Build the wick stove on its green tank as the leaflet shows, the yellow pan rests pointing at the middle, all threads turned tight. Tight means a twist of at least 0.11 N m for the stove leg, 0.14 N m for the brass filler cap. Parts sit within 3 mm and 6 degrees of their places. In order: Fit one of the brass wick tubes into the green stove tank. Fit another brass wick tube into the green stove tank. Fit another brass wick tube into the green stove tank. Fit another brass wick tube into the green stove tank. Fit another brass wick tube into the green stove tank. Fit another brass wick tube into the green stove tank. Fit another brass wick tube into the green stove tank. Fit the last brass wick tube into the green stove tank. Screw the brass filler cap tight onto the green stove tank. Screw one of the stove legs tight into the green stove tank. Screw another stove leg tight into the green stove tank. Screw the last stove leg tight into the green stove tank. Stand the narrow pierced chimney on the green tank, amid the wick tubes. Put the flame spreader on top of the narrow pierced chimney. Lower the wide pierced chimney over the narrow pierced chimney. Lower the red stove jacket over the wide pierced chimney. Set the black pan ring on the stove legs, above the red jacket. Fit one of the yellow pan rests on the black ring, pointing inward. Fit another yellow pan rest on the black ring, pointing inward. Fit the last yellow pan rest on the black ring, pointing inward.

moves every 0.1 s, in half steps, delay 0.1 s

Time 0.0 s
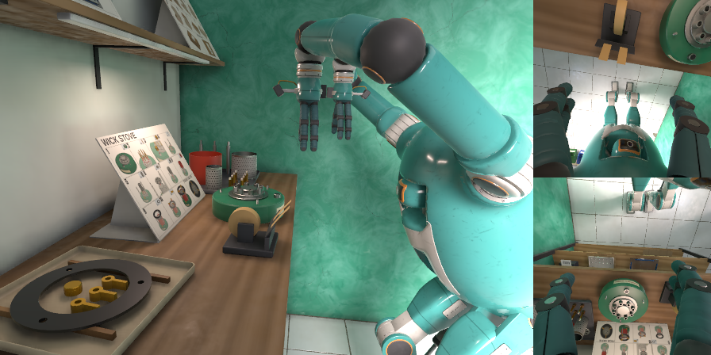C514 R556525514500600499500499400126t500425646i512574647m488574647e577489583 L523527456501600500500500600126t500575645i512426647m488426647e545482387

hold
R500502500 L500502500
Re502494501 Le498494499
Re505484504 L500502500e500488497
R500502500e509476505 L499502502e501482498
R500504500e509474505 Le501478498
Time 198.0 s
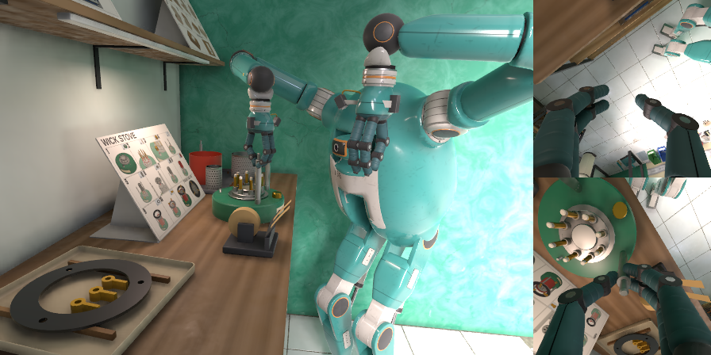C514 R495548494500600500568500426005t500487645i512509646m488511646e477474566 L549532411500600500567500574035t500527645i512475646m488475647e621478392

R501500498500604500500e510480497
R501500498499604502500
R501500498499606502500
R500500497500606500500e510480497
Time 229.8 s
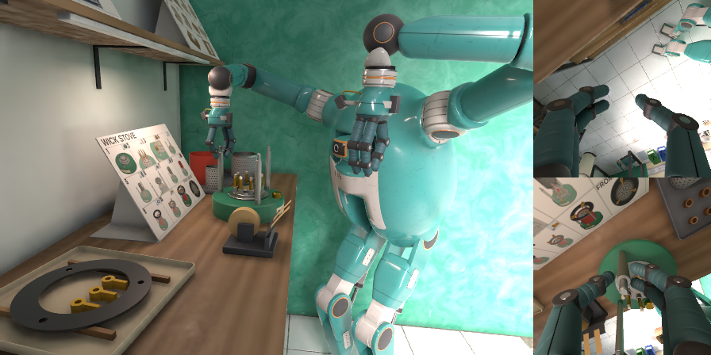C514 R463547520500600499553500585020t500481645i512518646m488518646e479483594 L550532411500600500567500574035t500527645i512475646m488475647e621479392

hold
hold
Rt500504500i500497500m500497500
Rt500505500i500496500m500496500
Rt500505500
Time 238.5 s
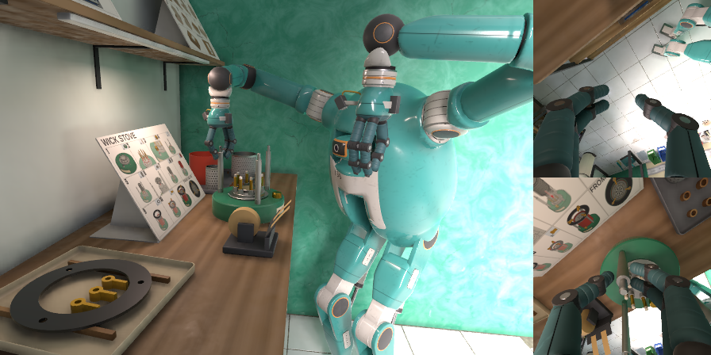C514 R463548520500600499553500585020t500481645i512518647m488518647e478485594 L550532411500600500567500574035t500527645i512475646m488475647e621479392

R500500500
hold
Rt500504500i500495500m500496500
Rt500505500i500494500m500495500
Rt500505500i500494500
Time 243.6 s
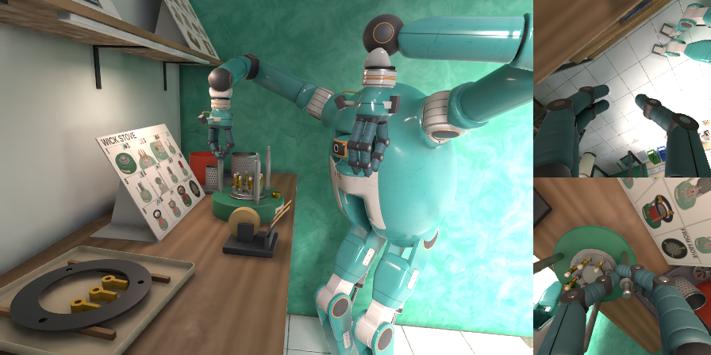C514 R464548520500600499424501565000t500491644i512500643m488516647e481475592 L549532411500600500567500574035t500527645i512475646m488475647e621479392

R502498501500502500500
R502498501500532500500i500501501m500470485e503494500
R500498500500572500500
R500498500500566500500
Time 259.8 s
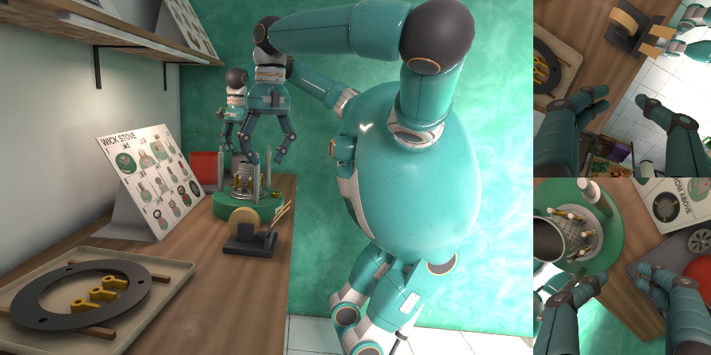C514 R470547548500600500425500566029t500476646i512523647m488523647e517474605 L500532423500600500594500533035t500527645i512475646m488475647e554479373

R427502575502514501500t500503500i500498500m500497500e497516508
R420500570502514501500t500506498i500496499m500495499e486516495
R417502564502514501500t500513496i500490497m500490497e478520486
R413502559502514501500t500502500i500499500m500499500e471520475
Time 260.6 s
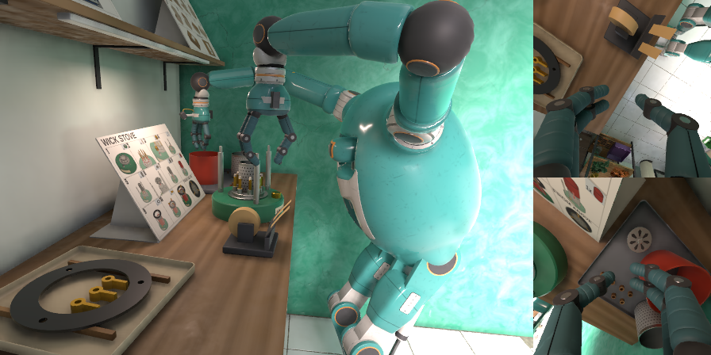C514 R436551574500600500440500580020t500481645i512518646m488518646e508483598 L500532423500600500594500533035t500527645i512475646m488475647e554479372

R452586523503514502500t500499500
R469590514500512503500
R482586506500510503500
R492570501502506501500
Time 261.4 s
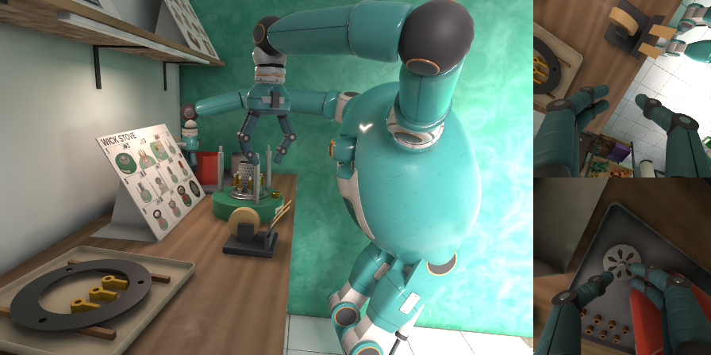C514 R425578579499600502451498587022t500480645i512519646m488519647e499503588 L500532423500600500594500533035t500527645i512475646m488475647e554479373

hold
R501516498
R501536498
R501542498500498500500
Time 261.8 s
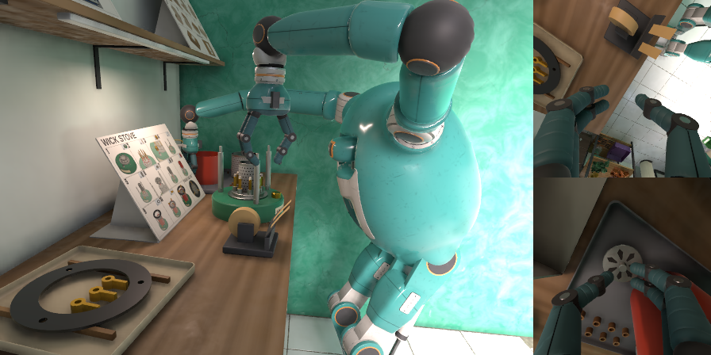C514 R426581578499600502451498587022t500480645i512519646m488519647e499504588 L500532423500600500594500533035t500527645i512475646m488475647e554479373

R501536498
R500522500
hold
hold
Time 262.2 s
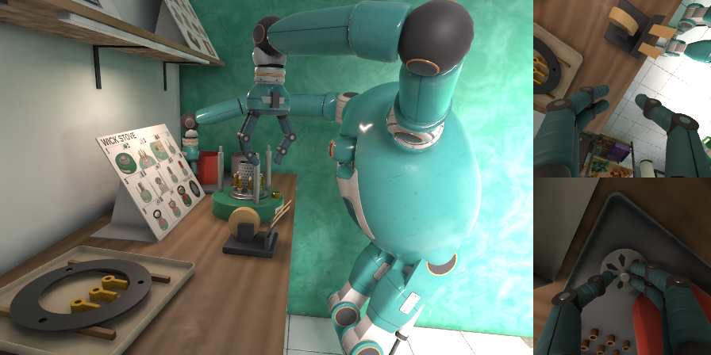C514 R426587578499600502450498586021t500480645i512519646m488519647e498508587 L500532423500600500594500533035t500527645i512475646m488475647e554479373

Rt500504500i500496500m500496500
Rt500505500m500495500
Ri500495500m500495500
Rt500505500i500495500m500495500
Rt500505500i500495500m500495500
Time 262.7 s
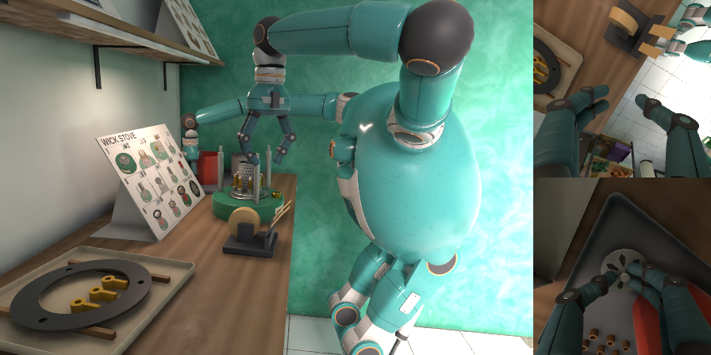C514 R426587578499600502450498586013t500484645i512514646m488514647e498508587 L500532423500600500594500533035t500527645i512475646m488475647e554479373

Ri500495500m500495500
Rt500505500i500495500m500499500
Rt500502500i500498500
Rt500503499i500498499m500496498
Rt500504497i500497498m500493497
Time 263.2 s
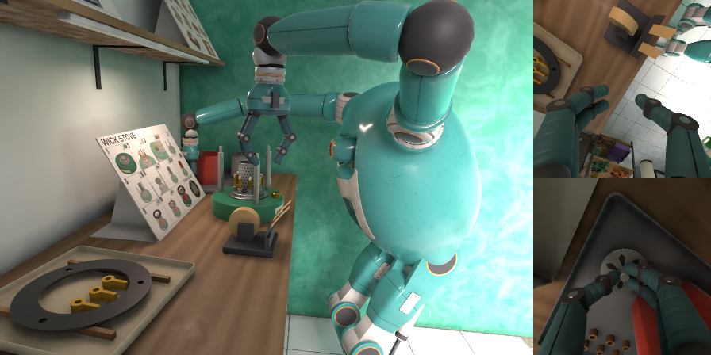C514 R426587578499600502450498586005t500489646i512510647m488513647e498508587 L500532423500600500594500533035t500527645i512475646m488475647e554479373

R500500500t500502498i500498498m500495498
R500490500t500503499i500498499m500495499
R500474500t500504499
R500462500
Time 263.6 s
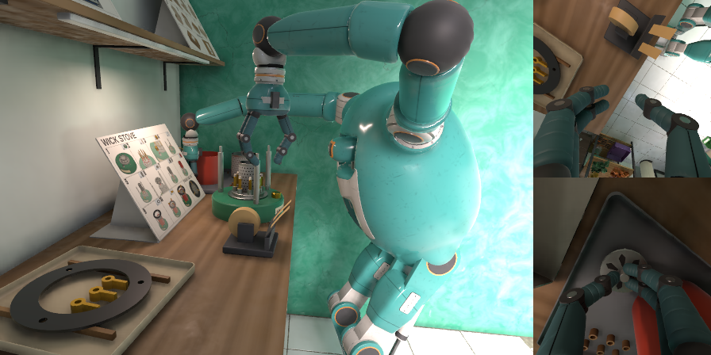C514 R426586578499600502450498586004t500489645i512509646m488511647e498507588 L500532423500600500594500533035t500527645i512475646m488475647e554479373

R501452498500496500500
R504434498500486500500i500497499m500495498
R508418499498478499500t500505498m500494498e513448513
R516408499498472499500e519440518
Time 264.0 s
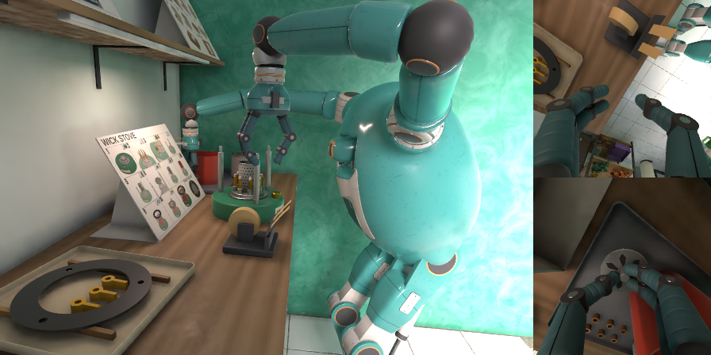C514 R426575578498600502446498584004t500489645i512509646m488511647e500501590 L500532423500600500594500533035t500527645i512475646m488475647e554479373

R526404500500470500500e523440528
R541410499500470500500e536438541
R558418494498470499500
R577440489500470497500
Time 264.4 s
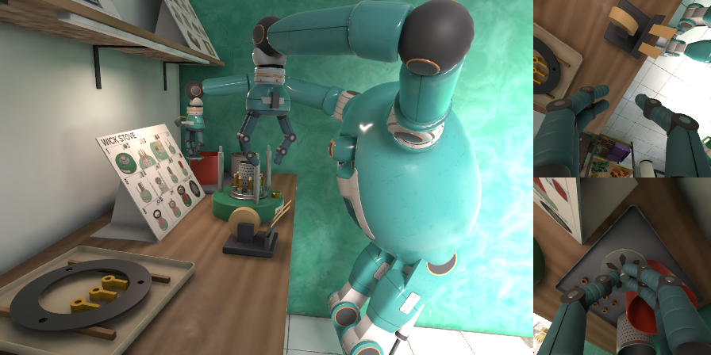C514 R432555578498600501429498570003t500489645i512509646m488511647e506488597 L500532423500600500594500533035t500527645i512475646m488475647e554478373

R589466483500470497500
R595482473498470499500
R594490461498470499500
R586492448498470499500e538480527
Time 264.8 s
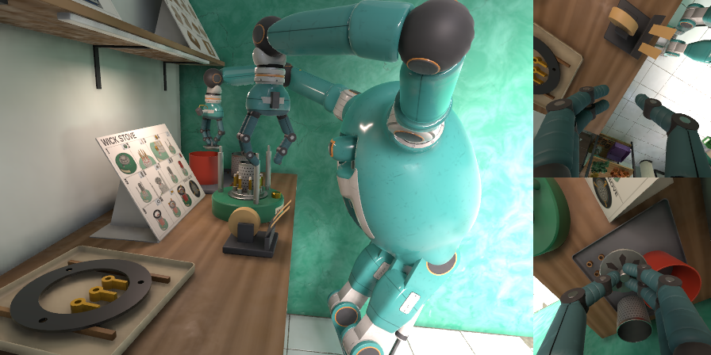C514 R451545574498600501414498551003t500489645i512509646m488510647e518480610 L500532423500600500594500533035t500527645i512475646m488475647e554478373

R579490435498468499500
R569488424500470497500
R560484417500470500500
R549484411500470500500
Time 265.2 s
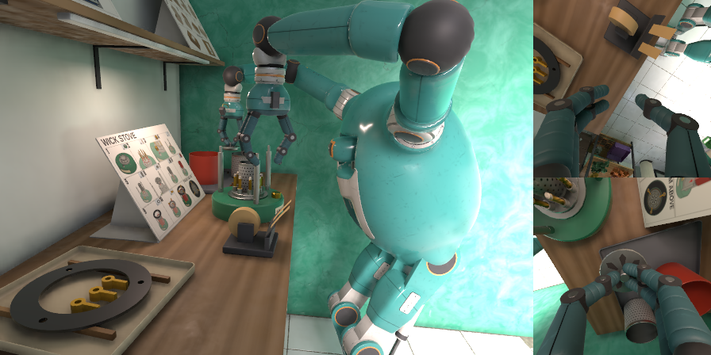C514 R470543559498600500404498527003t500489645i512509646m488510647e523475612 L500532423500600500594500533035t500527645i512475646m488475647e554479373

R544484408498470499500
R538488405498470499500e471478452
R534490405498470499500
R532492403500470500500
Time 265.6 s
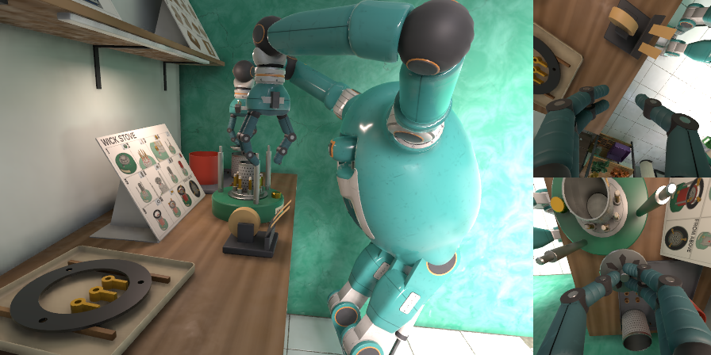C514 R479540541497600499400498507003t500489645i512509646m488510647e519472606 L500532423500600500594500533035t500527645i512475646m488475647e554479373

R531498408500472500500
R525506423500478500500
R517514442498484499500e479496458
R509522466
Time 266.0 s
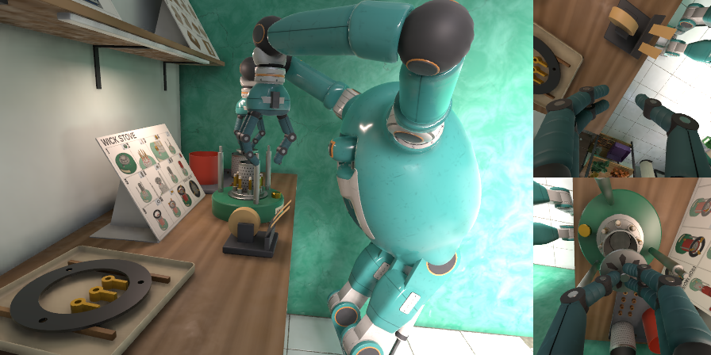C514 R487540519498600499401498485003t500489645i512509646m488510647e510469590 L500532423500600500594500533035t500527645i512475646m488475647e554479373

R503526487
R500518497
R500506500499500502500
Rt500506498i500499500
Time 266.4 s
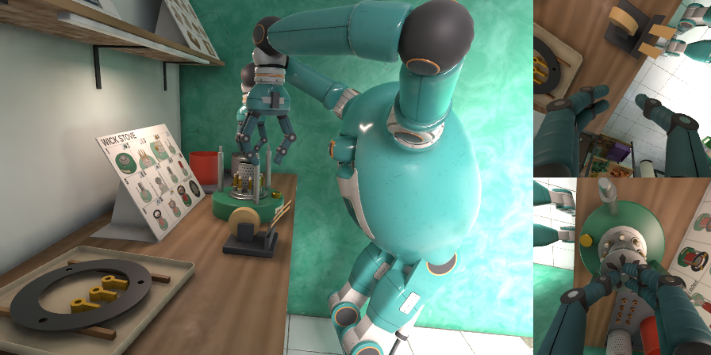C514 R487544516498600499401498483003t500489645i512509646m488510647e509471588 L500532423500600500594500533035t500527645i512475646m488475647e554479373

hold
hold
R501500498
R501504498
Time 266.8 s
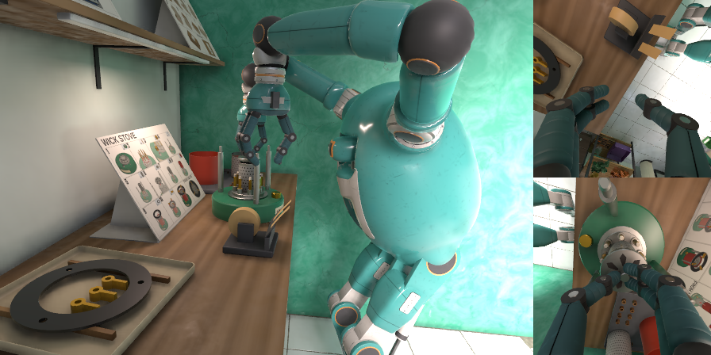C514 R487544516498600498402497483003t500490645i512510646m488511647e509471588 L500532423500600500594500533035t500527645i512475646m488475647e554479373

R501508498
R500512500
R500512500
R500512500
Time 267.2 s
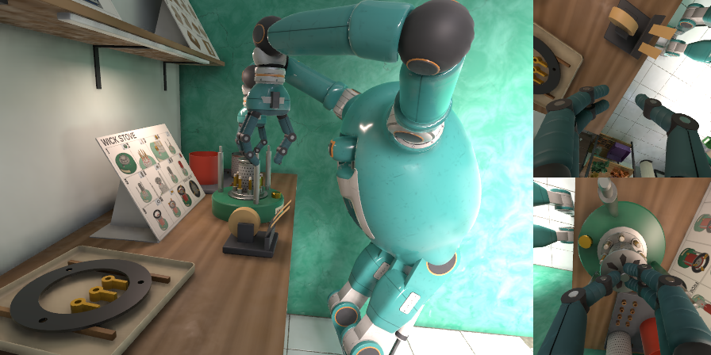C514 R487546516498600498402497483003t500490645i512510646m488511647e508471588 L500532423500600500594500533035t500527645i512475646m488475647e554479373

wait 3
Rt500502499m500497499
Rt500500501i500499500m500499500
Rt500498500i500502500m500502500
Rt500497500i500503500m500503500
Rt500496500i500505500m500504500
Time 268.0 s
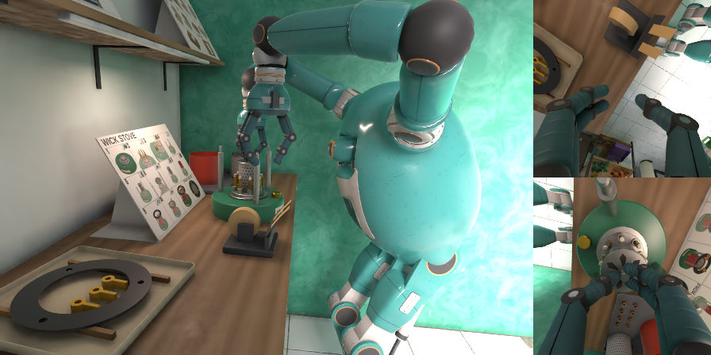C514 R487547516498600498402497483006t500488646i512510647m488512647e508472588 L500532423500600500594500533035t500527645i512475646m488475647e554479373

Rt500493500i500508500m500507500
Rt500492500m500505499
Rt500492500i500504500
hold
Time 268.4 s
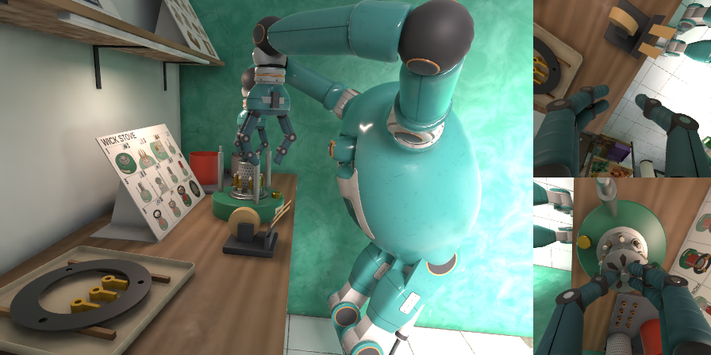C514 R487548516498600498402497483019t500482645i512517646m488518647e508472588 L500532423500600500594500533035t500527645i512475646m488475647e554479373

hold
R500496500
R500488500
R500480500t500502500
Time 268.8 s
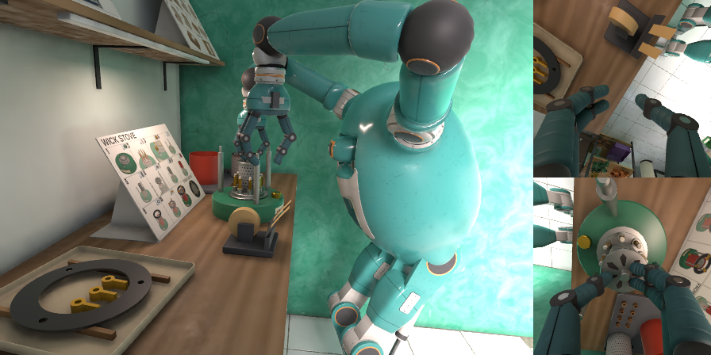C514 R487547516498600498402497483023t500478645i512518647m488518646e508472588 L500532423500600500594500533035t500527645i512475646m488475647e554479373

R500474503
R499472512502502501500t500492500i500510500m500510500
R493474525500506500500t500483500i500519500m500518500
R491480541500510500500t500476500i500525500m500525500
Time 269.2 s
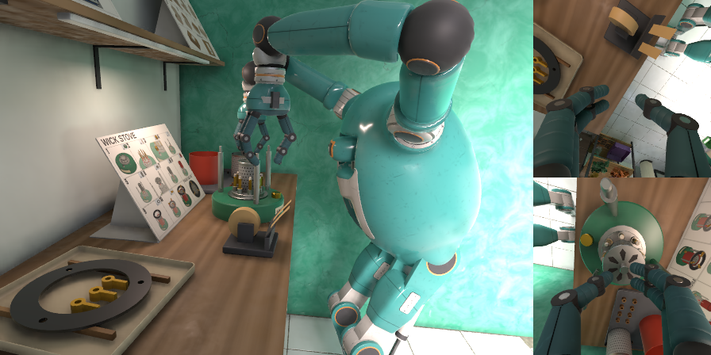C514 R487542517497600499401497483024t500478645i512520647m488520646e510470589 L500532423500600500594500533035t500527645i512475646m488475647e554479373

R490488555500516500500t500473500i500528500m500527500e525498542
R488496564501520498500t500473500i500528500m500528500e529500548
R488500567501520498500t500472500i500526500m500526500e530504549
R487504569500520500500t500479500i500518500m500519500e532508550
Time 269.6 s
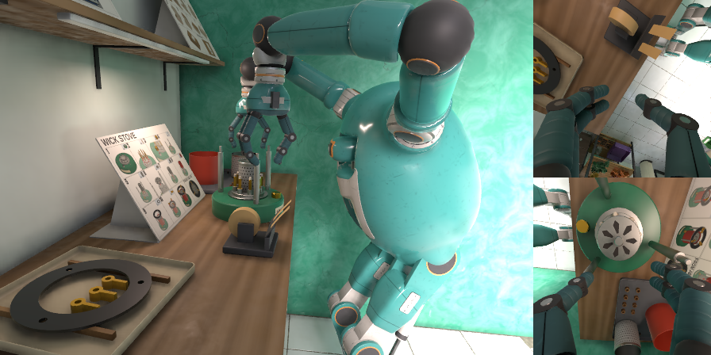C514 R484539531498600499400498497094t500444646i512555647m488555647e517470601 L500532423500600500594500533035t500527645i512475646m488475647e554479373

R487506569500522500500t500488500i500512500m500512500
R492508569500522497500t500490498i500508499m500507499
R490510568500520497500t500495498i500504499
R490510568500520500500t500498499
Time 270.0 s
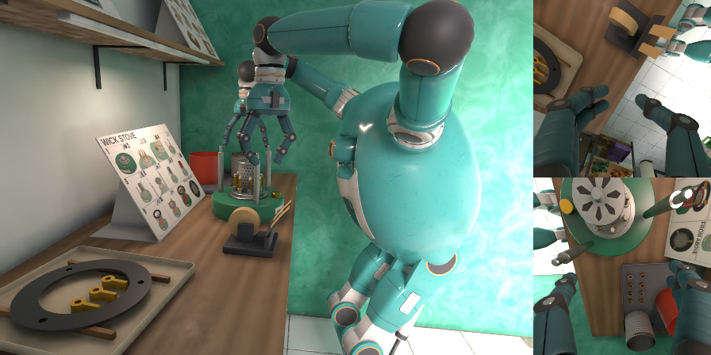C514 R482540546498600499401498513126t500427646i512572647m488571647e523473611 L500532423500600500594500533035t500527645i512475646m488475647e554479373

R490508568502522501500
R492508569501522498500m500501500
R493510568501522498500e532508530
R493510568500520500500e535504527
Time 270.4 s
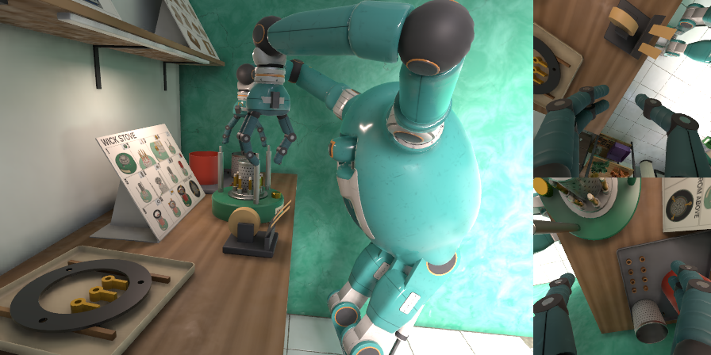C514 R479542561499600499404499529126t500425645i512573646m488573646e530477619 L500532423500600500594500533035t500527645i512475646m488475647e554479373

R493508568500520500500e533512529
R494510569500522500500e530516526
R494508569500522500500
R496508568501520498500
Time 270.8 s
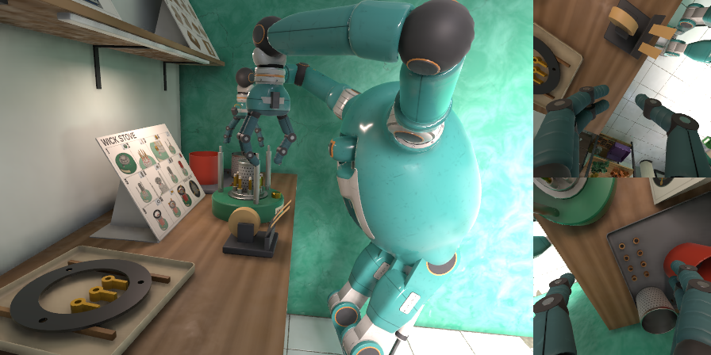C514 R478544575499600499410499543126t500425645i512573646m488573646e536478624 L500532423500600500594500533035t500527645i512475646m488475647e554478373

R496508568501520498500
R496510568500522500500
R497510569500522500500
R497510569501520498500
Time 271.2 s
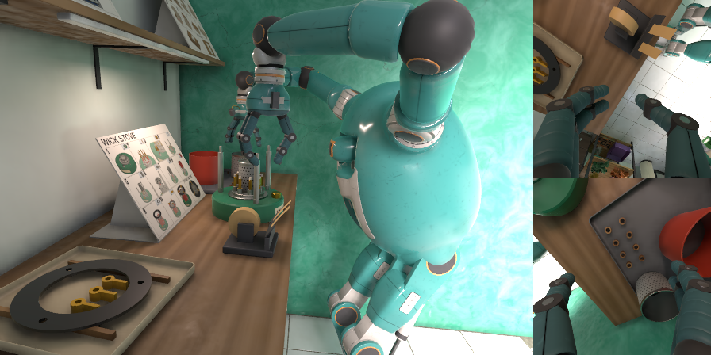C514 R476546590499600499418500557126t500425645i512573646m488573646e542481628 L500532423500600500594500533035t500527645i512475646m488475647e554478373

R497512569501520498500
R497512569502522501500
R497512569502522501500
R498512567500520500500
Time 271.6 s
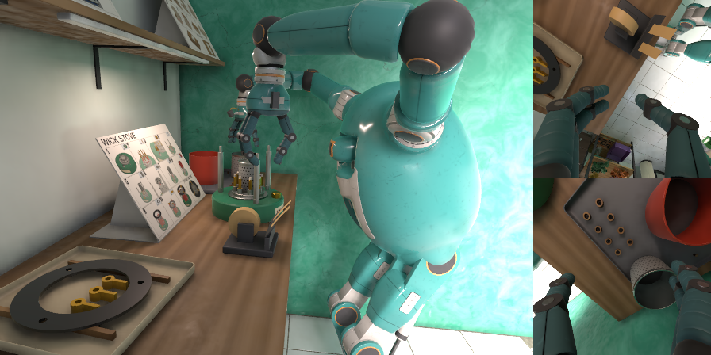C514 R475549607499600500430500571126t500425645i512573646m488573646e548484632 L500532423500600500594500533035t500527645i512475646m488475647e554478373

R498516567501520498500
R497518566501522498500
R496520563500520500500
R497520556502518501500
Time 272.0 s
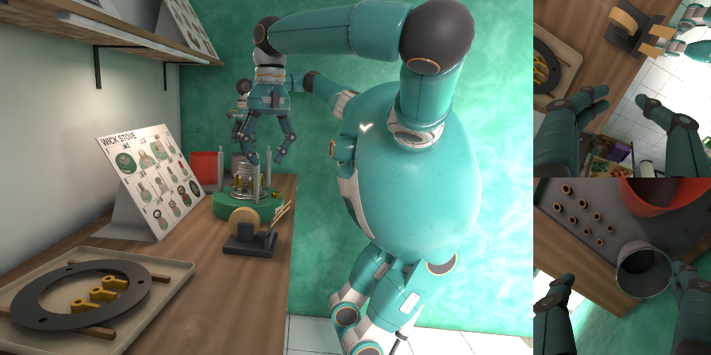C514 R475552622500600499442501581126t500425645i512573646m488573646e549486633 L500532423500600500594500533035t500527645i512475646m488475647e554478373

R499520547502516501500
R499522534500510500500
R498524522
R499520512
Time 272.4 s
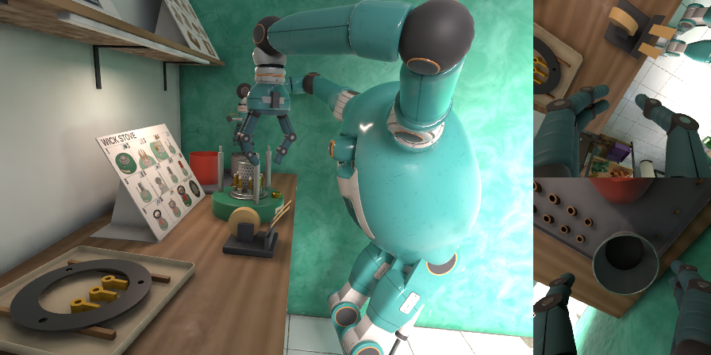C514 R474557632500600499450501587126t500425645i512573646m488573646e549487633 L500532423500600500594500533035t500527645i512475646m488475647e554478373

hold
hold
R501500498
hold
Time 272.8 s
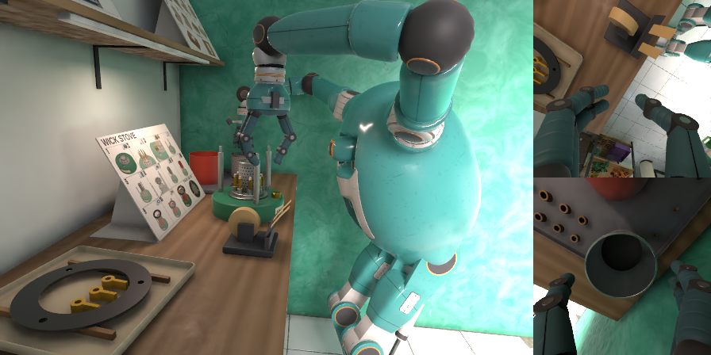C514 R474559633500600500450500586126t500425645i512573646m488573646e549487633 L500532423500600500594500533035t500527645i512475646m488475647e554478373

R501508498
R503522500
R503532500
R501534498e492498497
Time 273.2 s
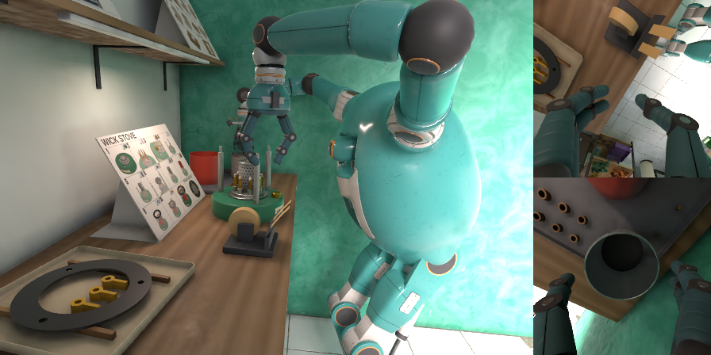C514 R475561633500600500450500586126t500425645i512573646m488573646e549488633 L500532423500600500594500533035t500527645i512475646m488475647e554478373

R501526498
R498510499502500501500
hold
hold
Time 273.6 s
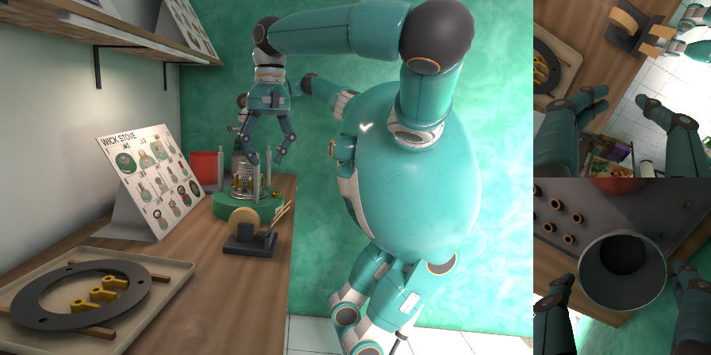C514 R475567632500600500450500586126t500425645i512573646m488573646e547488633 L500532423500600500594500533035t500527645i512475646m488475647e554478373

Rt500506500i500494500m500495500
hold
Rt500505500i500495500m500495500
Rt500504500i500495500m500495500
Ri500495500m500495500
Rt500503500i500495500m500495500
Rt500503500i500501500m500496500
Rt500498500i500501500m500495500
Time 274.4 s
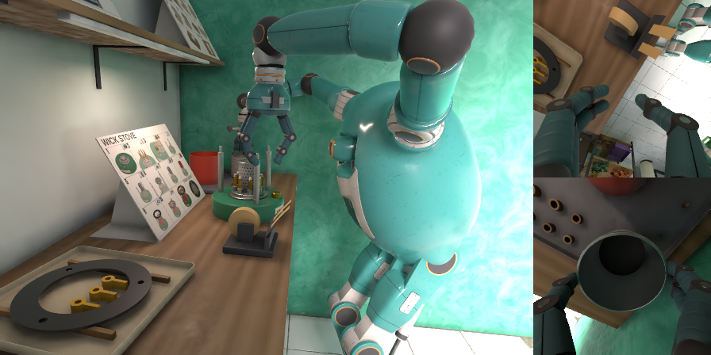C514 R475567632500600500450500586113t500433645i512564647m488562646e547488633 L500532423500600500594500533035t500527645i512475646m488475647e554478373

Rt500505502i500494501m500496501
Rt500513503i500488502m500491502
Rt500520503i500484502m500488502
Ri500486502m500487502
R500494500t500519502i500485502m500486502
R500482500
R501468496t500518502
